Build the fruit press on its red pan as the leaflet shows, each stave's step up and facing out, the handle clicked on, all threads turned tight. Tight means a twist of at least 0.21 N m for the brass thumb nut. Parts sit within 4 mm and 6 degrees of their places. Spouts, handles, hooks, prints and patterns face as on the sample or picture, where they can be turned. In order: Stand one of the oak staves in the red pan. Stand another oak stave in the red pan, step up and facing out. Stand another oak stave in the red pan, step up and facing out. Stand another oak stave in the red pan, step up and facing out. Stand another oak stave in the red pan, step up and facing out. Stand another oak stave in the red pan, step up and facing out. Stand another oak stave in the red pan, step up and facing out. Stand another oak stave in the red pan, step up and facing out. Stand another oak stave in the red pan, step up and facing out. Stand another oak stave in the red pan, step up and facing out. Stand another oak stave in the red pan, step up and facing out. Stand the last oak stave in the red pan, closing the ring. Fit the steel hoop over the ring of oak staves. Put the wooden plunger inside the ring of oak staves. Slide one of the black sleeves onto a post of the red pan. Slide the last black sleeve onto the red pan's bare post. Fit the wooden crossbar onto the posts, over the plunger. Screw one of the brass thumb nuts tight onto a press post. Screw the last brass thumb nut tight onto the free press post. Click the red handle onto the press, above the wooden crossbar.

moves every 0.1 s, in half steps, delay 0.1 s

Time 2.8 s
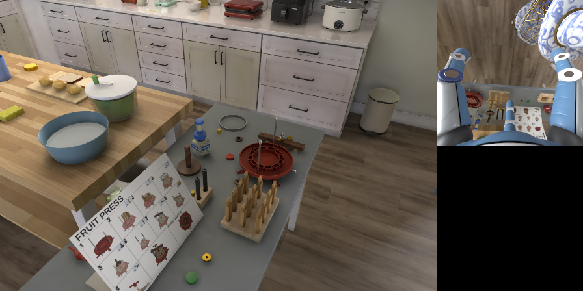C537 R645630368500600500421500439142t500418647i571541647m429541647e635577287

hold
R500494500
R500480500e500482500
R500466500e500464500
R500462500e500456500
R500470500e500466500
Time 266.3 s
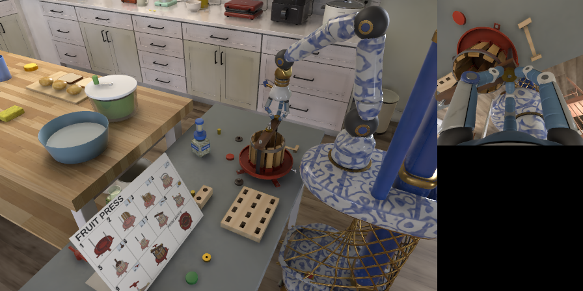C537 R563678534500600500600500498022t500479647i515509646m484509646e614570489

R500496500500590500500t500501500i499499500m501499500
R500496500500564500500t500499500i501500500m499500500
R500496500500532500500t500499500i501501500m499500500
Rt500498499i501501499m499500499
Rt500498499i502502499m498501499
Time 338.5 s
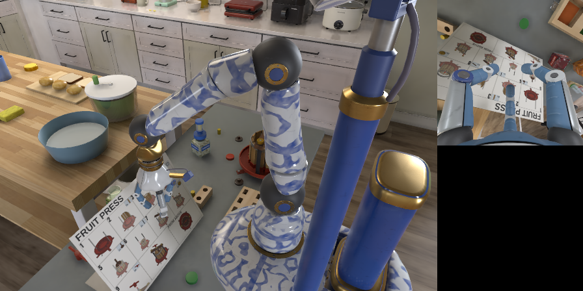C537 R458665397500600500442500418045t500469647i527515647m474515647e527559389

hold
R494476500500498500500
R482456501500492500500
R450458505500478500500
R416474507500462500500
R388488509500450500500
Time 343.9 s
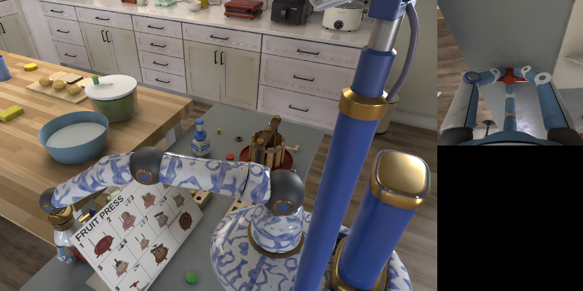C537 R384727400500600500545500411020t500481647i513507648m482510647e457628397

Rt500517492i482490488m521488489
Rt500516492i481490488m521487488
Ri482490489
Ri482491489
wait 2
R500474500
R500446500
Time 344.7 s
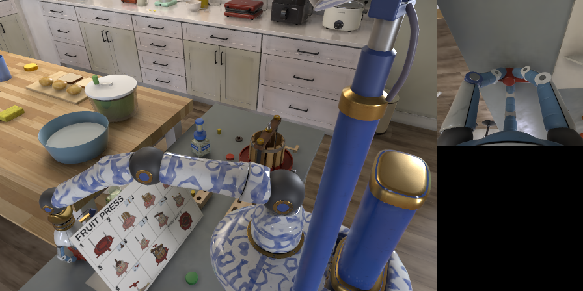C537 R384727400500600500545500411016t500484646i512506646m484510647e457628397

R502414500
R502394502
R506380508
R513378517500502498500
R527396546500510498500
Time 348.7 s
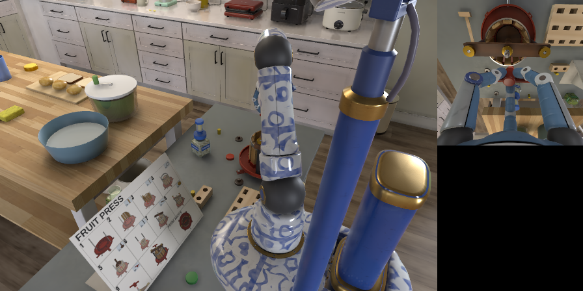C537 R548659513500600500416500446016t500484646i512507646m484510647e534573435

R500520502
hold
hold
hold
hold
R502502498500500502500
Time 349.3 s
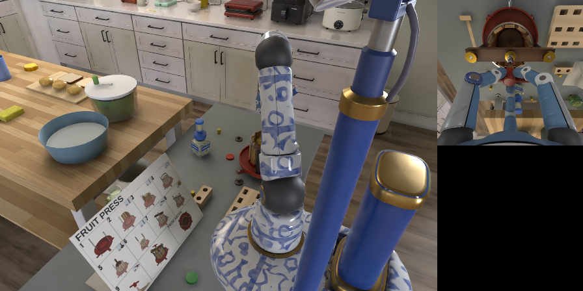C537 R549663513500600501415500447017t500484646i512507646m484510647e535574437

R506504496500500504500
R510504495502498504500
R510504495502496506500
R510504495502496506500
R510504495504496506500
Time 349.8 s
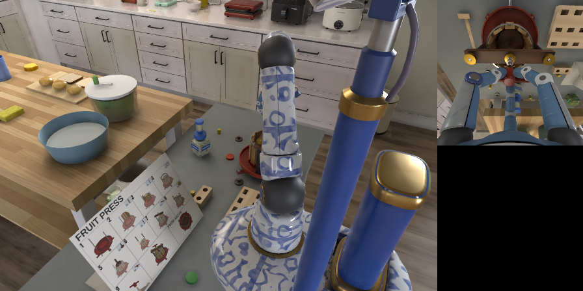C537 R551664512496600502416498445017t500484646i512507646m484510647e537573436

R510504495504496506500t501511495m517489490
R510504495
R508506496502498504500
R504508498502498504500
R502508498
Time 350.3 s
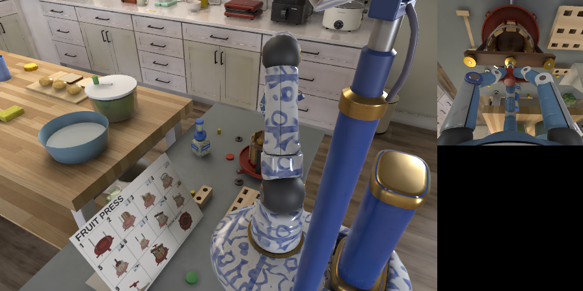C537 R553665511492600504418496443017t500484646i513507646m484510647e539572435

R500510500
R498510500
R498510500
R500510500
R500512500
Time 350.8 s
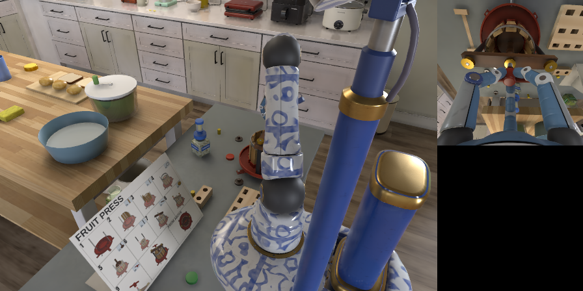C537 R553668511491600505418496443017t500484646i512507646m484510647e539573436

R502512500t501512494i488496494m518489489
R502512500t501513494i486495493m520487488
R502508500t501514493i484493492m521486487
R502506500t501514493i483493491m522485486
Rt501514493
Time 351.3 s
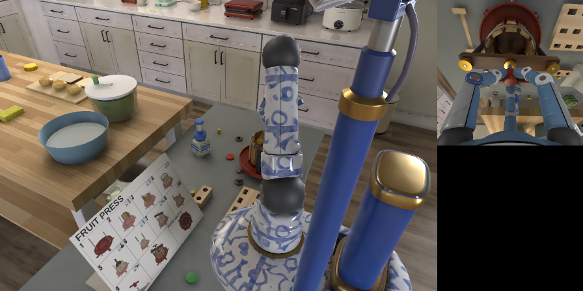C537 R553670511491600505418496443016t500485646i512508646m484511647e539574437

Rt501514493
hold
R502504500t501522487i473486481m533479474
R502506500t501532477i462479465m542474457
R502510500t501532476i462479464m543474456
R502512500t501532477m543473456
R502516500t501531478m542473457
R502520500t501531478i463479466
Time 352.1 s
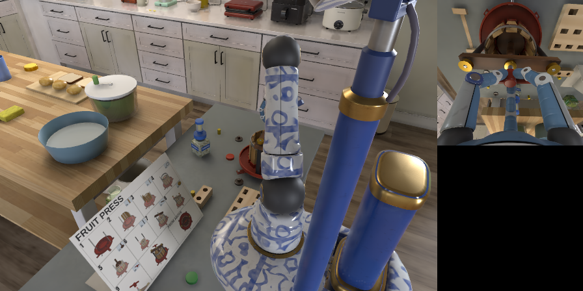C537 R553671512491600505418496443015t500487645i511508645m484512646e540574437

R502522500t500531477i463477462m542473460
R500526500
R502528500498500500500
R502532500
R500502504500500500500
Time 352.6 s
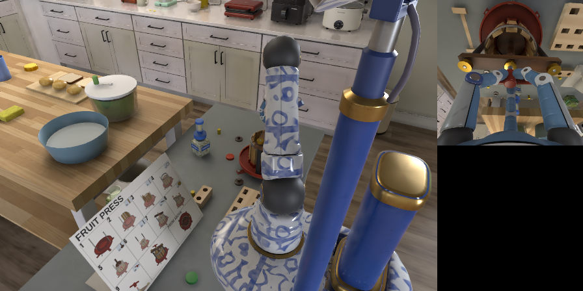C537 R553671511491599506418496443014t500488644i511508645m484512646e540574437

R500500502498500498500
hold
hold
R502504502
R502504502500500500500
hold
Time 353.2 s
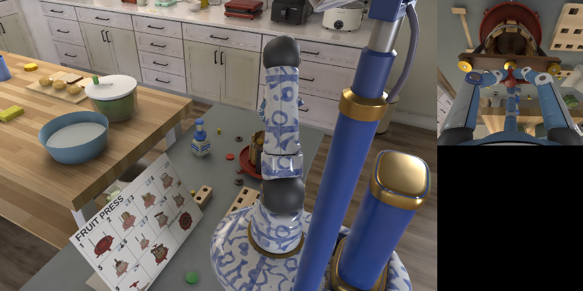C537 R553671512491599505418496443014t500487644i511507645m484512646e540574437

R504504498
R504502498
R504500498
R504498498
hold
R504496498
R504494498
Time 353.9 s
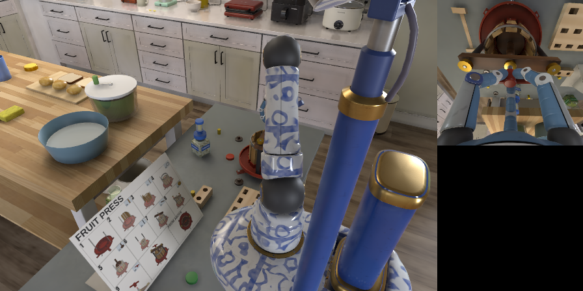C537 R553671511491599505418495443014t500487644i511507645m484512647e540573436

hold
R504492498
hold
R502498498
hold
R504498498
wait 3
R500498500500500500500
hold
hold
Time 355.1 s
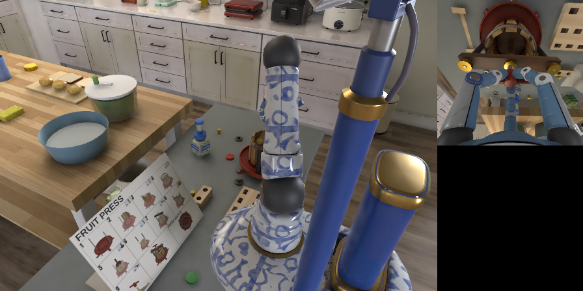C537 R553671511491599505418495443014t500487644i511507645m484511647e540573436

hold
Rt500531478i464479465m540475463
R502498498t500516491i480488486m523486486
R504498498t500499500i499500500m501500500
R506498498498500498500i501500500m499500500
Rt500499500i501500500m499500500
Rt500498499i502500499m500500499
Rt500497500i503501500m500500499
Rt500489501i510506501m495502499
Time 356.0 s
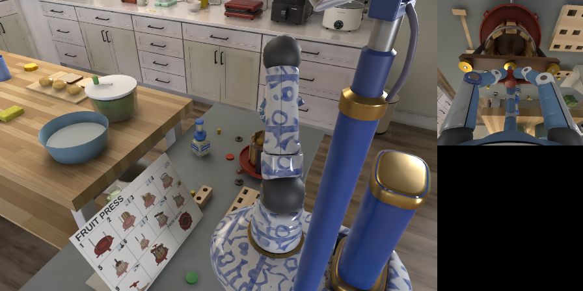C537 R553671511491600504418496443020t500485645i512508645m480514648e540573437

R500500500t500488502i512507501m492503499
Rt500490502m492502499
Rt500494501m497500500
Rm500499500
Ri502500500m502499500
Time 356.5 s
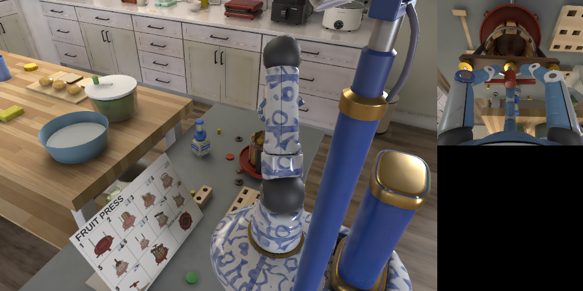C537 R553671511492600504418496443043t500472647i524515646m472516647e540574437

hold
hold
R500478500
R500454496
R496436474
R495432452
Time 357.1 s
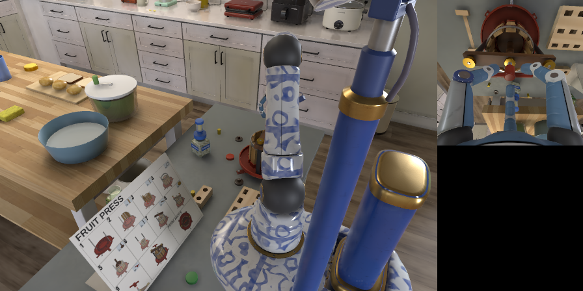C537 R553665510491600505418496443044t500470647i526515646m474515647e540572435

R494438436
R494450430
R494466442
R496478462
R499490482
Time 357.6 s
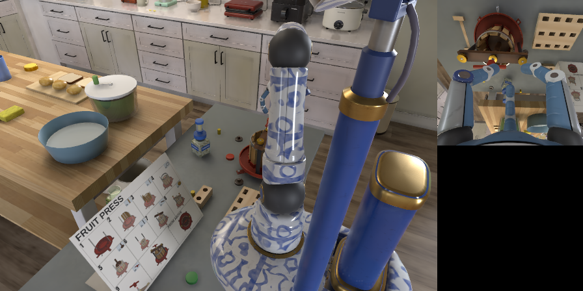C537 R552651495491599505418496443044t500470647i526515646m474515647e540563417

hold
hold
R498500500
hold
hold
hold
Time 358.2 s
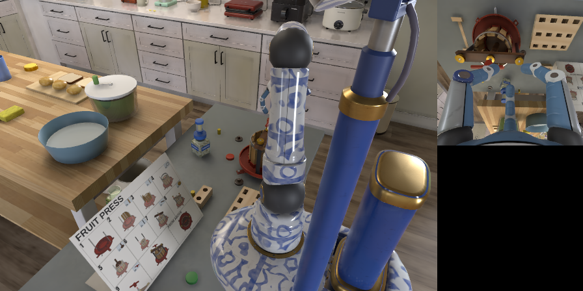C537 R552651494491600505418495443044t500470647i526515646m474515647e540562415

hold
hold
hold
hold
hold
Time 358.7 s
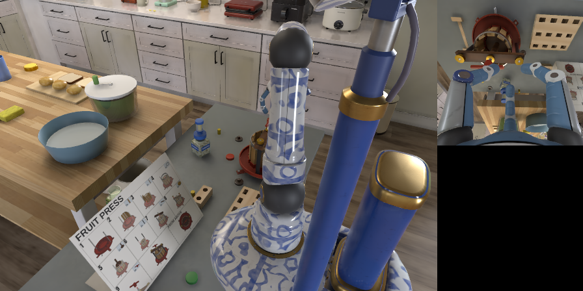C537 R552651494491600504418495443044t500470647i526515646m474515647e540563415

done
